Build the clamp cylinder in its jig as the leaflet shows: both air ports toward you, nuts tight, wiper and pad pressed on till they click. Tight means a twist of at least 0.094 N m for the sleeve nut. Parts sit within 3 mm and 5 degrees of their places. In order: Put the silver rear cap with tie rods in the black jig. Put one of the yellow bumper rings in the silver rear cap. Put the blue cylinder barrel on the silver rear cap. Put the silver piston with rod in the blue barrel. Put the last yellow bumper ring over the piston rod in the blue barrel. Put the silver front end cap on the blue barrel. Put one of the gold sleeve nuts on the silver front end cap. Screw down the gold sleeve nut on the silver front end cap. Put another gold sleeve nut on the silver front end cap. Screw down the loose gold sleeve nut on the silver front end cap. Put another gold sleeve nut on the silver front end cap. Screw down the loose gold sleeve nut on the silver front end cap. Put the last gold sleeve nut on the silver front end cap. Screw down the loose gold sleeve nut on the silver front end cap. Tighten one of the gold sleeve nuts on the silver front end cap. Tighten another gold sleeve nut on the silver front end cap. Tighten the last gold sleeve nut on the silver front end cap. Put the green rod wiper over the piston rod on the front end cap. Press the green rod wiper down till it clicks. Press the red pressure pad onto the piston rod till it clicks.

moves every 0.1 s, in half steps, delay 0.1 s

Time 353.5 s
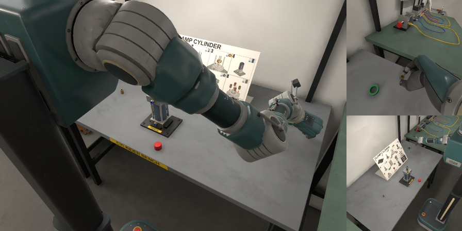C542 R618677415522588541588500453002t515533624i517556626m507545563r490542556l478542551e538605344

B473549467
B471554464
B469559461
B467563459
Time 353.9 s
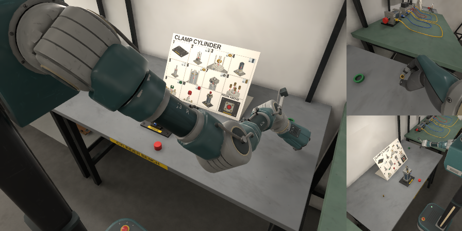C542 R601677401525588539584500445002t515533624i517556626m507545563r490542556l478542551e516605337

B466565457
B465567456
B465568455
B464568455
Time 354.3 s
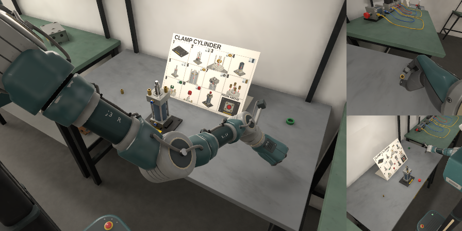C542 R574677383530588535575500434002t515534624i517556626m507545563r490542556l478542551e477605331

Rt503512496i501489496r500501499 B465567455
B466565456
B468562458
B469558461
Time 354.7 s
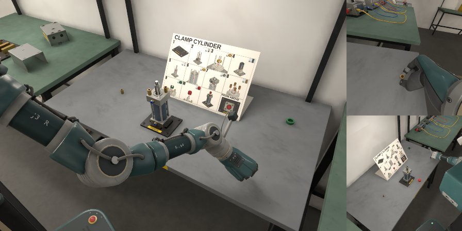C542 R551677371534588532568500426002t516534624i516556625m507545562r490543556l478542551e453605330

B471554464
B474548468
B477542472
B480536476
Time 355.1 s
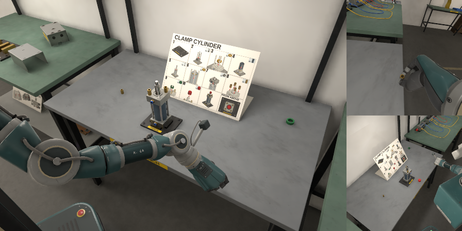C542 R527677362537588528560500420002t516534624i516557625m507545562r490543556l478542551e426605332

B484529480
B488522485
B492514491
hold
